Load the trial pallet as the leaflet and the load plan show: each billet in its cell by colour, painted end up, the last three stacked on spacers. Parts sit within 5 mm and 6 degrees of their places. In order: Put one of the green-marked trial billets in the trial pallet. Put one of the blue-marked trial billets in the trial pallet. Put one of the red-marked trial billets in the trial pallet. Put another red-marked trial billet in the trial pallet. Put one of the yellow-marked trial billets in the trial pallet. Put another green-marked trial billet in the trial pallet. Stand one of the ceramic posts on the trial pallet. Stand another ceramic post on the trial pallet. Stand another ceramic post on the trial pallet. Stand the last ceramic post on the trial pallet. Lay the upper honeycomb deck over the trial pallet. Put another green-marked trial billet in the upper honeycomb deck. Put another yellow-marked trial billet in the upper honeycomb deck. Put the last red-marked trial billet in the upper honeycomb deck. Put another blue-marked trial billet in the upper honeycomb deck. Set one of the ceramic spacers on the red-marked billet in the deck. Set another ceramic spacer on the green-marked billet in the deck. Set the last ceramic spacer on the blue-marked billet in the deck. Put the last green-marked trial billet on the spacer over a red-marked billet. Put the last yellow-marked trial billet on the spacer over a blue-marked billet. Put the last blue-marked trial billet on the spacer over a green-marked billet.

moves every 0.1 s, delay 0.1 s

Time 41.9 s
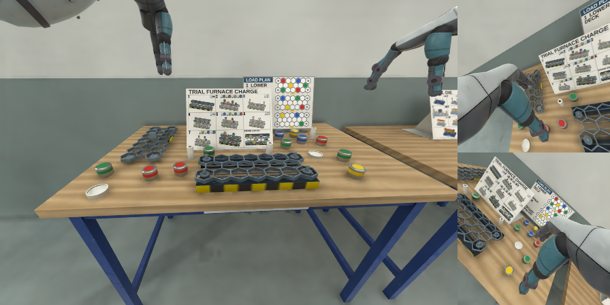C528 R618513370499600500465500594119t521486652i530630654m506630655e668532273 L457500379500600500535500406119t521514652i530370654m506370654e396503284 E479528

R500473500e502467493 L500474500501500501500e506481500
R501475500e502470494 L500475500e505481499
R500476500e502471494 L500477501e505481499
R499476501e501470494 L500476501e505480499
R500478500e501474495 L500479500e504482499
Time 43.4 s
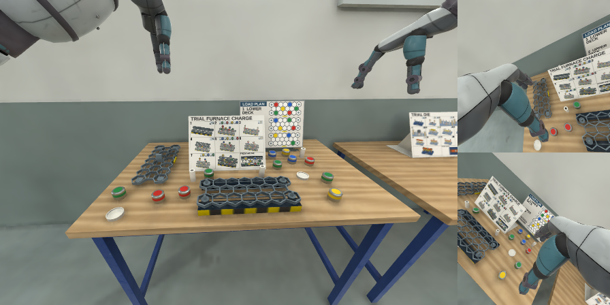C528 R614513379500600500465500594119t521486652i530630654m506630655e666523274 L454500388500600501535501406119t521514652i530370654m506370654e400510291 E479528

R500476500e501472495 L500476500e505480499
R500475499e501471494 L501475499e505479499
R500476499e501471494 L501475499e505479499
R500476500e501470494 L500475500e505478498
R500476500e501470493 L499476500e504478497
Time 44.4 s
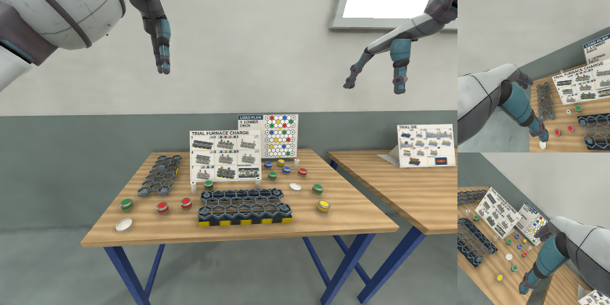C528 R612513386499600501465499594119t521486652i530630654m506630655e664517274 L451500394500600501535501406119t521514652i530370654m506370654e403513297 E479528

R500481500e501471493 L500481500e505482496
R500479500e501468492 L500478500501500500500e506481495
R500479500e501466491 L499479500e507481494
R500478500e501463490 L499479500e509479493
R499480500500500500500e500460489 L500481500500500500500e510479492
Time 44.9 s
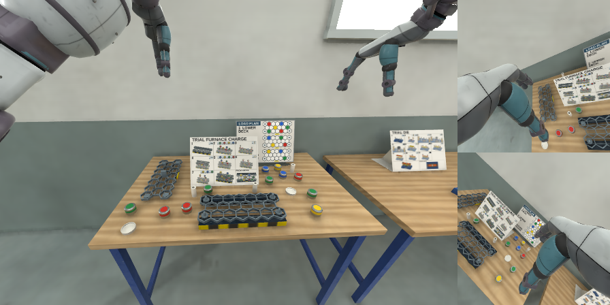C528 R609517393499600501465499594119t521486652i530630654m506630655e662515277 L448503402500600502535502406119t521514652i530370654m506370654e403518301 E479528

R499486500e500463489 L500487501e510482491
R499490502500500500500e500471492 L500492502e510488494
R500494503500500500500e499480495 L500495503499500500500e509494496
R499499503 L499502504e507503501
R499501503500500500500 L498504504e504505503
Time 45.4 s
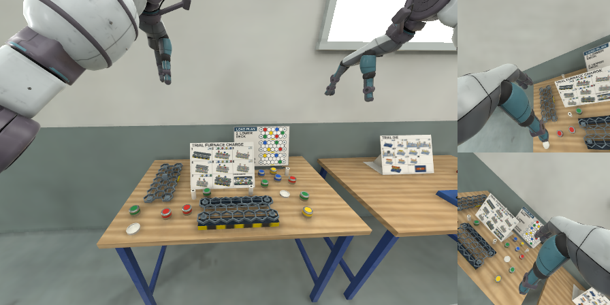C528 R606522401499600499465500594119t521486652i530630654m506630655e658511282 L445510410500600500535500406119t521514652i530370654m506370654e405523307 E479528

hold
R500498500
hold
R501498498500500500500
L501498499500500500500
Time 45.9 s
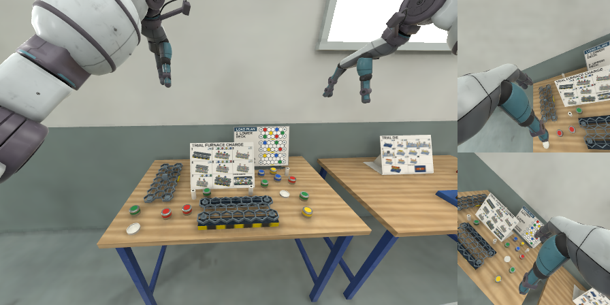C528 R606523402499600500465500594119t521486652i530630654m506630655e658511282 L445511411500600500535500406119t521514652i530370654m506370654e406524307 E479528

E512511
R500499500 E537535
E565561
E580576
E572569
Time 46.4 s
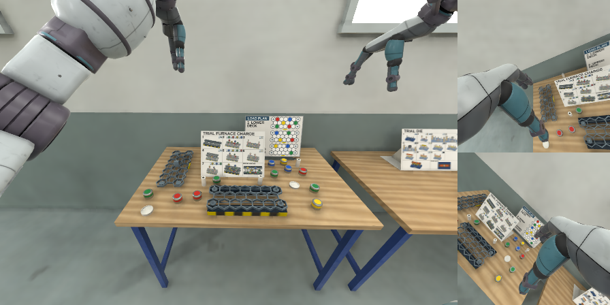C539 R638519379499600499484500599119t521486652i530630654m506630655e666507252 L482507419500600500516500401119t521514652i530370654m506370654e423520325 E491538

hold
hold
hold
hold
hold
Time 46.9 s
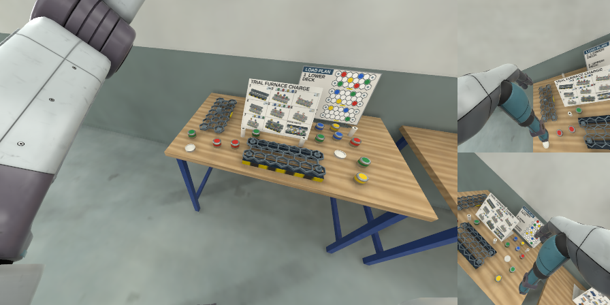C548 R660515357499600500500500600119t521486652i530630654m506630655e667503226 L513503421500600500500500400119t521514652i530370654m506370654e439517338 E500547

hold
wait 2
B502497498
B506492495
B510487492
B513482490
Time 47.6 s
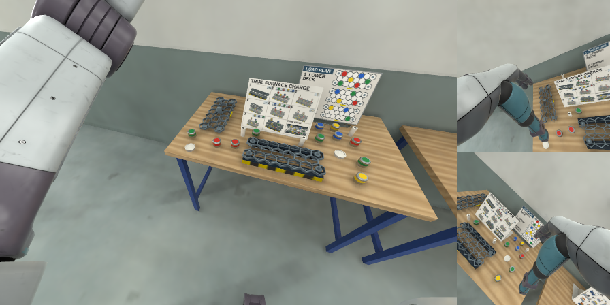C548 R660514357499600500500500600119t521486652i530630654m506630655e669503227 L513503421500600500500500400119t521514652i530370654m506370654e442517339 E500547

B516478487
B519474484
B522470482
B524467480
B526464479
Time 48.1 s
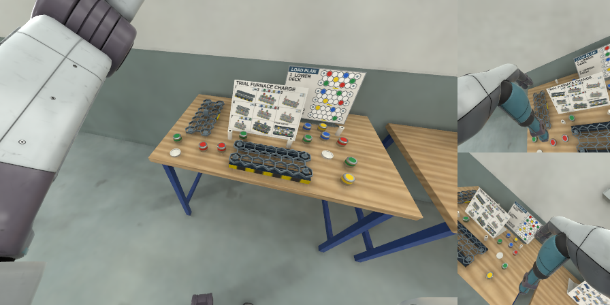C548 R660515357499600500500500600119t521486652i530630654m506630655e669503226 L513503421500600500500500400119t521514652i530370654m506370654e442517340 E500547

B527462477
B528460476
B529459475
B530458475
B530459475
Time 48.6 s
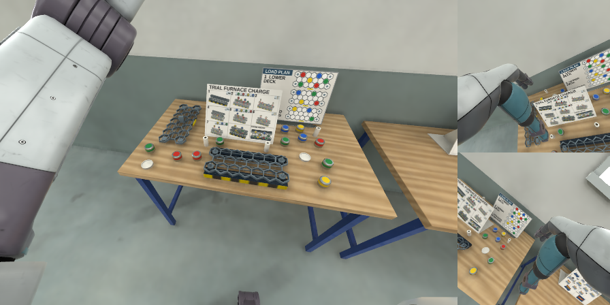C548 R660515357499600500500500600119t521486652i530630654m506630655e669503226 L513503421500600500500500400119t521514652i530370654m506370654e443517340 E500547

B529459476
B528461477
B527462478
B525465479
B523467480
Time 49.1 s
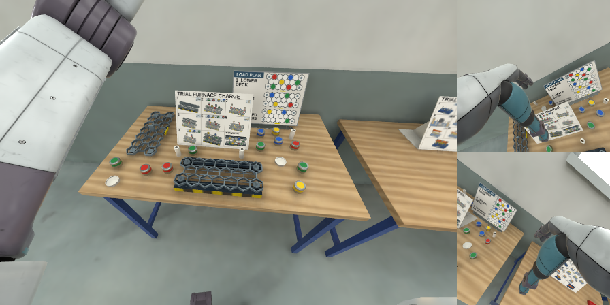C548 R660515357499600500500500600119t521486652i530630654m506630655e669503226 L513503421500600500500500400119t521514652i530370654m506370654e442517339 E500547

R499499499 B521471482
B519475485
L498499499 B515479488
B512484490
B509489493
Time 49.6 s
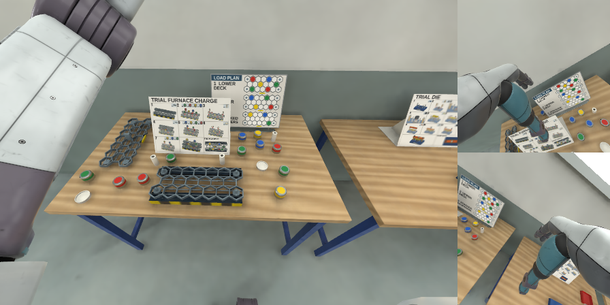C548 R660515357499600500500500600119t521486652i530630654m506630655e667503226 L513503421500600500500500400119t521514652i530370654m506370654e440517338 E500547

B505493496
hold
hold
hold
hold
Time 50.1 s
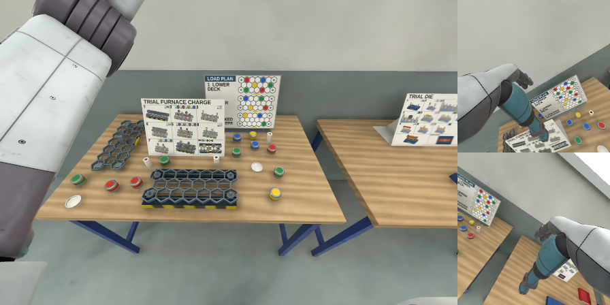C548 R660515357499600500500500600119t521486652i530630654m506630655e667503226 L513503421500600500500500400119t521514652i530370654m506370654e439517338 E500547

hold
hold
hold
hold
hold
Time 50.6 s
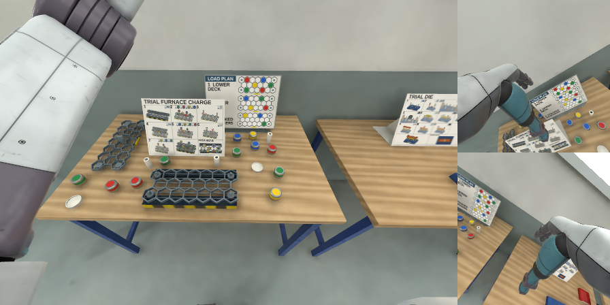C548 R660515357499600500500500600119t521486652i530630654m506630655e667503226 L513503421500600500500500400119t521514652i530370654m506370654e439517338 E500547

hold
E501500
E514499
E540498
E566496
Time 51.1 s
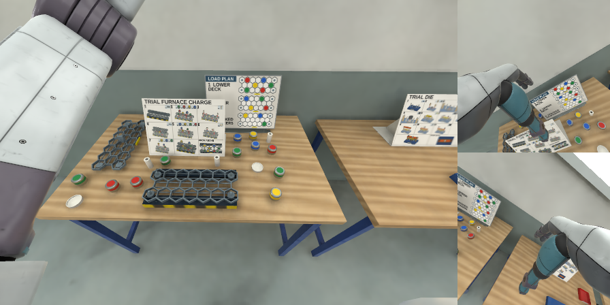C548 R666515350499600500505500600119t521486652i530630654m506630655e667503219 L521503420500600500496500400119t521514652i530370654m506370654e444517340 E502547

E579495
E567496
hold
hold
hold
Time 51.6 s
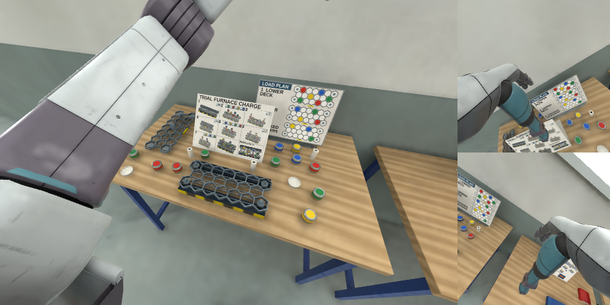C547 R693515297499600500533500594119t521486652i530630654m506630655e657504172 L575503406500600500467500406119t521514652i530370654m506370654e479517352 E519546

hold
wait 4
Li501500500
Li502500500m502500500
Li503500500m503500500
hold
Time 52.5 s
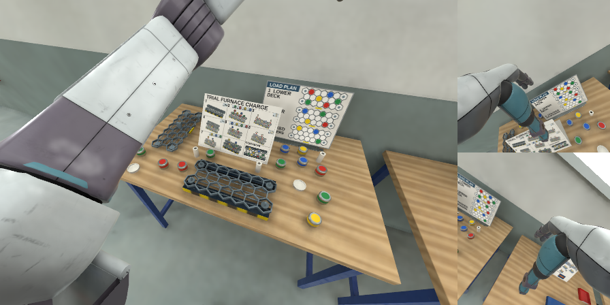C546 R694515295499600500534500594119t521486652i530630654m506630655e656504170 L577503405500600500466500406119t521514652i531371654m507370654e480517352 E520546

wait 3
Li501500500
L498498500t500497501i501506501m500504500
L495495500500501500500t500494501i500510501m500507500e493494500
L485496500500503500500t500491501i500511500m500510500e478493504
L471503500500505500500t500490501i500510500m500510500e459495508
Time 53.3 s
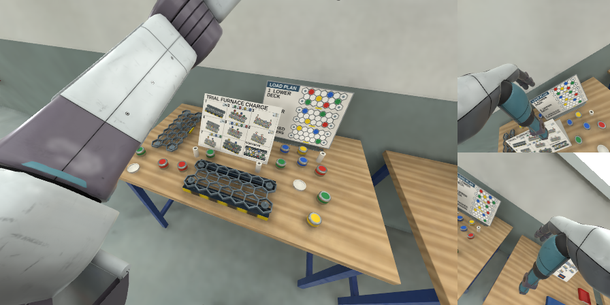C546 R694516295499600500534500594119t521486652i530630654m506630655e655503170 L574502405500600501463500407105t522506653i534383655m509379654e476515353 E520546

L457514501500507500500t500490500i500510500m500510500e445508512
L449521502499509499500t500489500i500510500m500511500e440520513
L447528502499509499500t500490500i500511500m500511500e441530512
L447532503499509500500t499490500i500505500m500511500
L449530501499509500500t500491500i500505500m500505500
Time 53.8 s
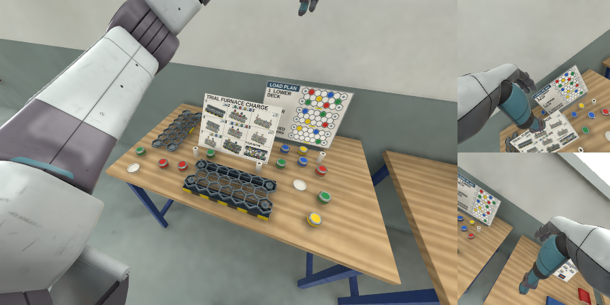C547 R694515294499600500534500594119t521486652i530630654m506630655e656504169 L549514406500600502450501413073t521490654i534396655m509396654e449525358 E520546

L450530500498509500500t500497500m500505500
L449531500498509500500t500498500
L448531501499508500500t500499500m500502500
L448532502499507500500t500492500i500504500m500504500e447527490
L448533502499507501500t500499500i501500500m501500500e448525488
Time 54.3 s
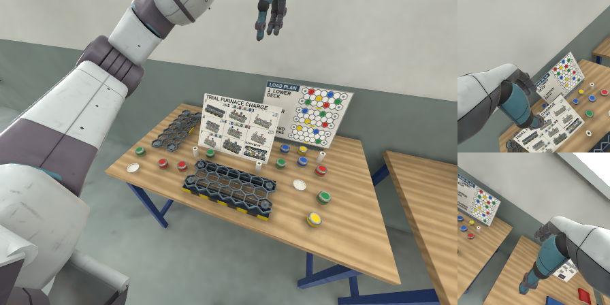C546 R694515294499600500534500594119t521486652i530630654m506630655e656504169 L527528406500600501439501420065t522485654i534400655m509399654e422541357 E520546

L449531502499507501500i500499500e449523485
L449533501499507500500m500498500
L450530501499507500500t500501500
L449531501499507500500
L449532501499506500500
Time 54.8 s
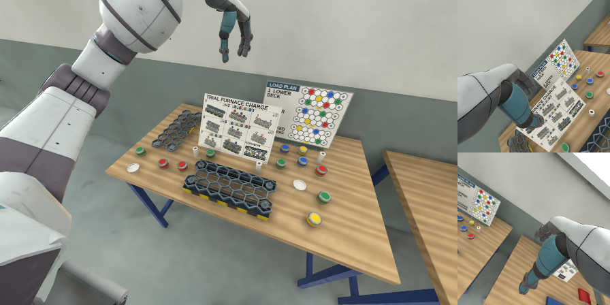C546 R694516295499600500534500594119t521486652i530630654m506630655e656504170 L501544407500600501430501429066t521485654i534399655m509399654e397553348 E520546

L449531502499506500500e458522475
L449530502499506500500
L450531501499507500500
L449530501499506501500
L449530501499506501500
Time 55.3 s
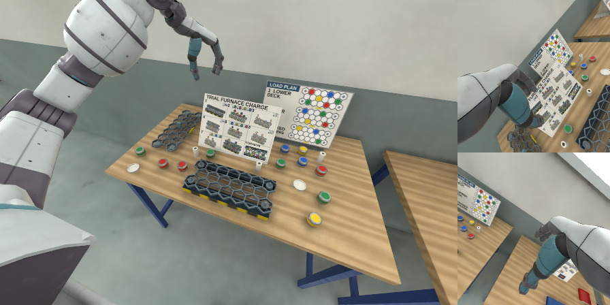C546 R694515295499600500534500594119t521486652i530630654m506630655e656504169 L473561408500600500422500437066t521485654i534399655m509399654e376561333 E520546

L449529502500506500500
L449530502500507500500
L449530502500506500500
L449530501499506500500
L449530501499506500500e472492469
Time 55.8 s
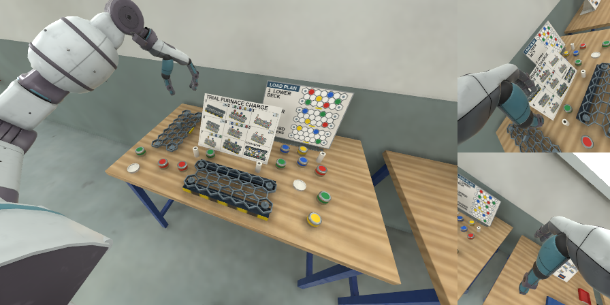C546 R694515295499600500534500594119t521486652i530630654m506630655e656504169 L450574408500600501416501446066t521485654i534399655m509399654e359562317 E520546

L449530501499507500500e475490471
L449530501500507501500
L449531501500507501500
L449530501500507500500
L449530501499507500500
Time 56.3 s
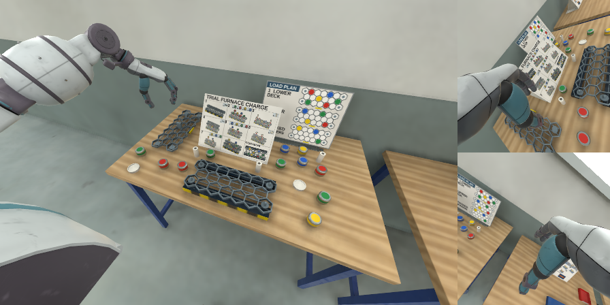C546 R694516295499600500534500594119t521486652i530630654m506630655e656504170 L425590409500600501410501456066t521485654i534399655m509399654e348557304 E520546

L450531501499508500500
L451532501500508500500
L451533501500508501500
L452534500500508501500
L454536500499508501500
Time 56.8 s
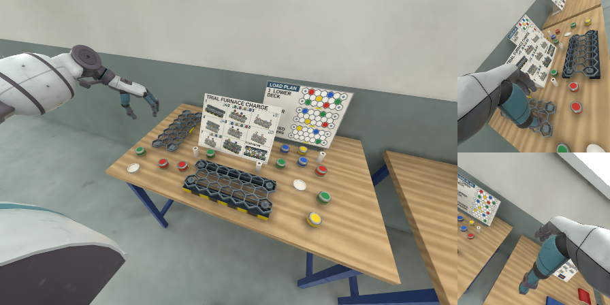C546 R694516295499600500534500594119t521486652i530630654m506630655e656504170 L397608409501600500404501471066t521485654i534399655m509399654e344555298 E520546

L456539501499507501500
L460543501500507501500
L464547500500506501500e504512505
L471550500500505500500e505514505
L477552500500503501500
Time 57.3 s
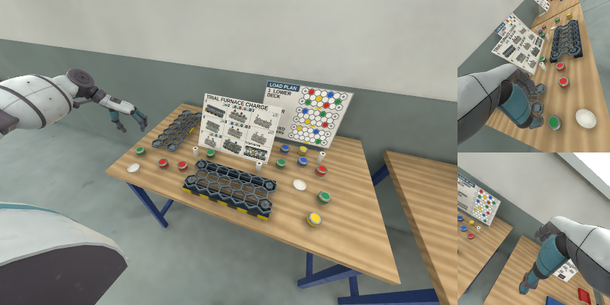C546 R694515295499600500534500594119t521486652i530630654m506630655e656504169 L380628410501600500402501480066t521485654i534399655m509399654e346561299 E520546

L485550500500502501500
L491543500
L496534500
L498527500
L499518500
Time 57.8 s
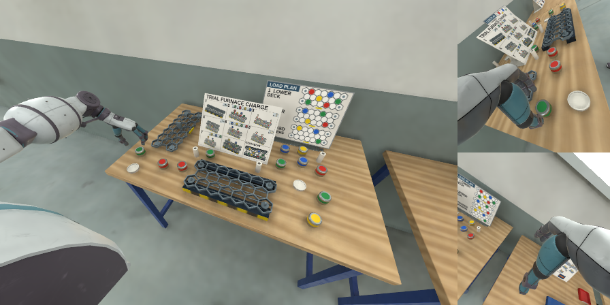C546 R694515294499600500534500594119t521486652i530630654m506630655e656504169 L375648409500600500402501482066t521485654i534399655m509399654e349569301 E520546

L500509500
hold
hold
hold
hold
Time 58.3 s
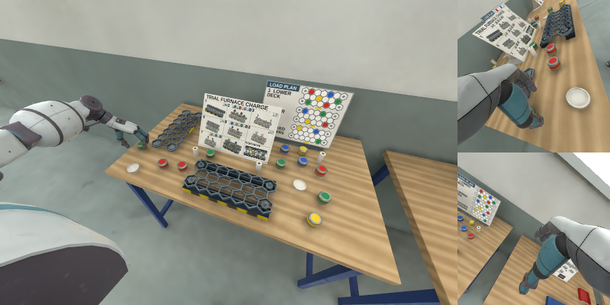C546 R694515294499600500534500594119t521486652i530630654m506630655e656504169 L375650409500600500402500482066t521485654i534399655m509399654e349571301 E520546

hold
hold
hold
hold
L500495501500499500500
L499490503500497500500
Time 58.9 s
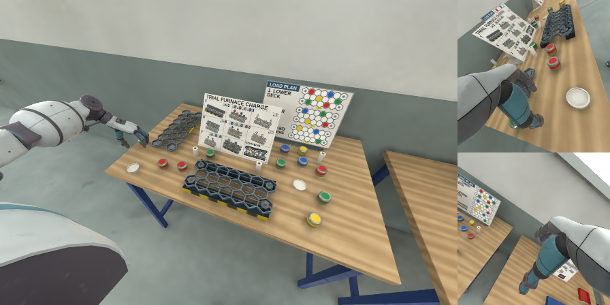C546 R694515294499600500534500594119t521486652i530630654m506630655e656504169 L375650409500600500402500482066t521485654i534399655m509399654e349570301 E520546

L497487511500492500500
L496489519500487500500
L495494528500483500500
L494498533500482500500
L494500535500481500500e512506515
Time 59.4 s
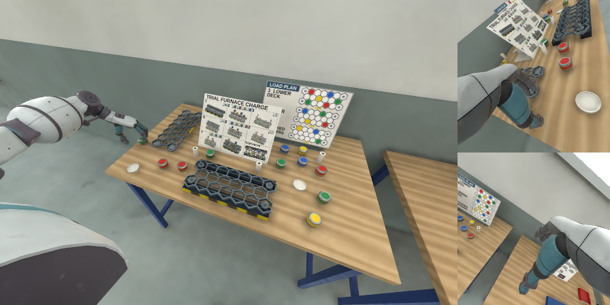C546 R694515294499600500534500594119t521486652i530630654m506630655e656504170 L374645418500600500407500463066t521485654i534399655m509399654e351572305 E520546

L495502533501481500500
L495505528501482501500
L496509521501485501500
L497511513501490501500
L498511506501494501500
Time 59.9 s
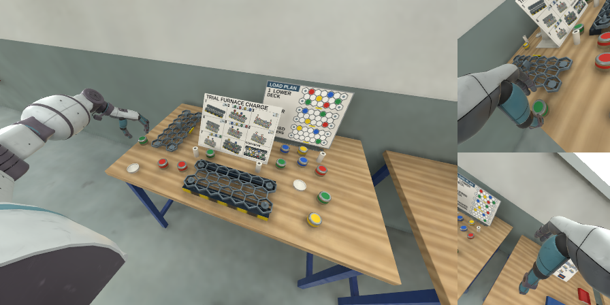C546 R694515294499600500534500594119t521486652i530630654m506630655e656504169 L371647432501600499421500438066t521485654i534399655m509399654e356574310 E520546

L499508502
hold
hold
hold
L502503499
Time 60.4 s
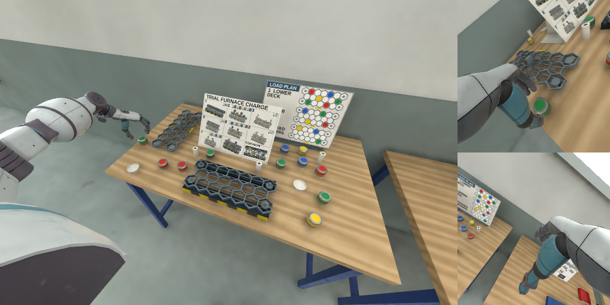C546 R694515294499600500534500594119t521486652i530630654m506630655e656504169 L371650433500600500424500435066t521485654i534399655m509399654e357575310 E520546

L503507499
L503512499
L501514500t500498500i500502500m500502500
L500516500t500495500i500505500m500505500
L500517500
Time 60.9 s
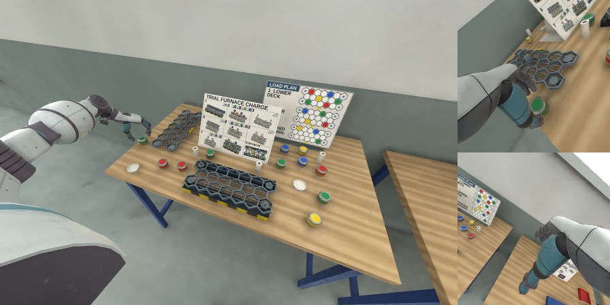C546 R694515294499600500534500594119t521486652i530630654m506630655e656504169 L372655432500600500423500436064t521484654i534400655m509400655e358578310 E520546

L500515500t500496500i500505500m500505500
L500511500t500496500i500505500m500505500
L500505500t500496500i500505500m500505500
Lt500496500i500505500m500505500
Lt500496500i500505500m500505500
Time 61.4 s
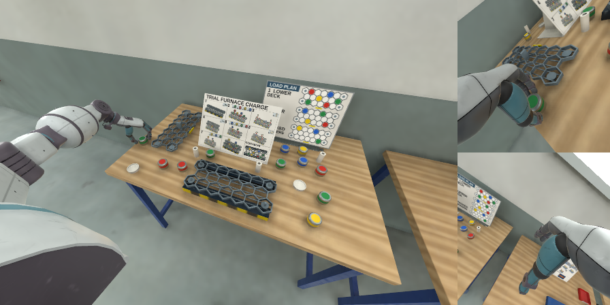C546 R694515294499600500534500594119t521486652i530630654m506630655e656504169 L372660432500600500424500436049t522478654i533408655m509408654e359580310 E520546

Lt500495500i500505500m500505500
Lt500495500i500500499m501500500
Lt500495499i500503499m500503499
Lt501485497i499507499m500507498
Lt502477494i499513498m499513496
Lt502475494i499513498m499513496
L500496500t502474494i498515497m499514496
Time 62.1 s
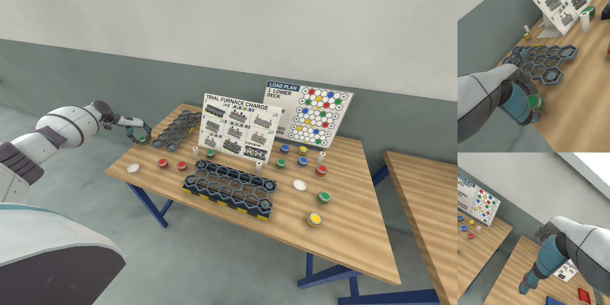C546 R694515294499600500534500594119t521486652i530630654m506630655e656504169 L372660432500600500424500436042t522473653i534411655m509411654e359580310 E520546

L500490500
L505479498500501500500
L513467493501503500500i499514497
L525462486501504500500e481476486
L538467478500506500500e481476484
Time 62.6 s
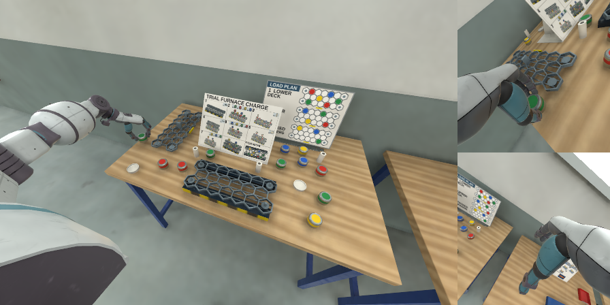C547 R694515294499600500534500594119t521486652i530630654m506630655e656504169 L377651430499600500422500438041t522474653i534412655m508412655e354574306 E520546

L547474474500507499500e483479485
L550483472499508499500e486483485
L550486472499508499500
L551487472500508499500
L551489471500507499500
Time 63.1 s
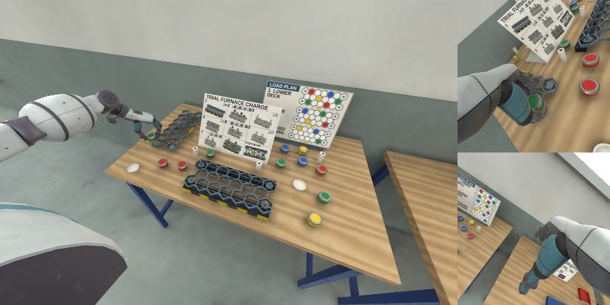C547 R694515294499600500534500594119t521486652i530630654m506630655e656504169 L401642416499600500414499449041t522474653i534412655m508412655e347565300 E520546

L551490471500507499500
L552490471499506499500
L552491471499506499500
L552493471499506499500
L551494471500506499500
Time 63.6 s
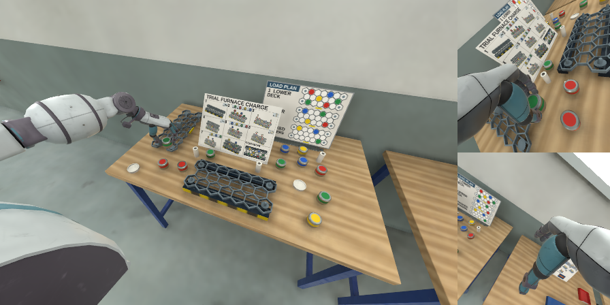C547 R694515294499600500534500594119t521486652i530630654m506630655e656503169 L426638402499600500409499458041t522474653i534412655m508412655e346564298 E520546

L551494471500506499500e503502504
L551493471500505499500e505504506
L552493472500505499500e507508508
L552495471499505499500e509512510
L552495471499506499500
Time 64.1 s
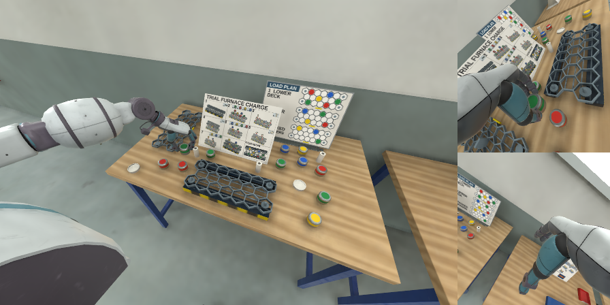C546 R694516295499600500534500594119t521486652i530630654m506630655e656503170 L452637388500600500406500467041t522474653i534412655m508412655e349568302 E520546

L551494471500505500500
L551495471500505500500
L552496471500505499500
L552496471500506499500
L552497471500506499500
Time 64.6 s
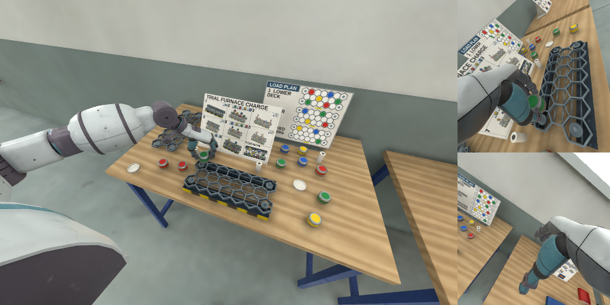C546 R694515295499600500534500594119t521486652i530630654m506630655e656503170 L481635372500600500403500477041t522474653i534412655m508412655e357578309 E520546

L551497471500506499500
L552497472500505499500e528523520
L552498471500506500500e532523522
L552499471500506500500e535524522
L551500472500506500500e538525520
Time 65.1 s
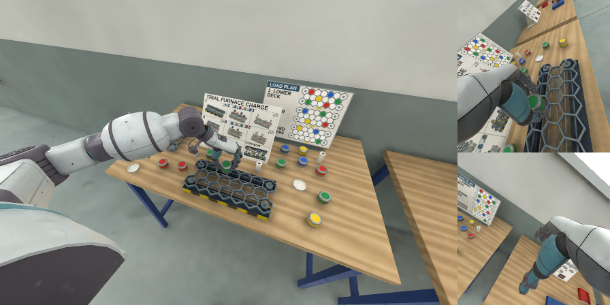C547 R694515294499600500534500594119t521486652i530630654m506630655e656503169 L504635359500600500401500485041t522474653i534412655m508412655e372590319 E520546

L551502472500507499500e540525519
L552504472500507499500e542524519
L551508472500507499500
L546511476500506500500
L538516481500505500500
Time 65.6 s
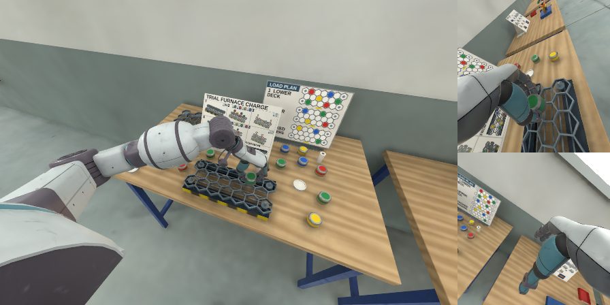C547 R694515294499600500534500594119t521486652i530630654m506630655e656503169 L531640344500600500400500498041t522474653i534412655m508412655e392602327 E520546

L526518486500503500500
L513515491500502499500
L504509497
hold
L500499500
